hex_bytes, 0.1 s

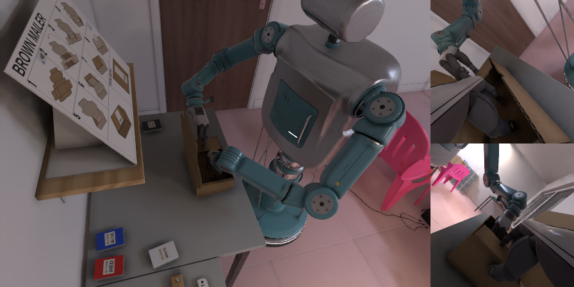R 11 747 695, 4 91 -42, 26 -42 -87, 29, tips 15 16 124, 15 78 126, 7 44 74. L 55 804 590, -16 99 -5, 29 0 -96, 26, tips 15 -19 124, 15 -75 125, 6 -44 74. Base. Camera 822, 6 73 68, 100 -9 0

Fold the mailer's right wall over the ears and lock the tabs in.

8057F582A8DE8137F4B39800800800800800800800800800800800800800800800E24800800800800800800800800800800800800
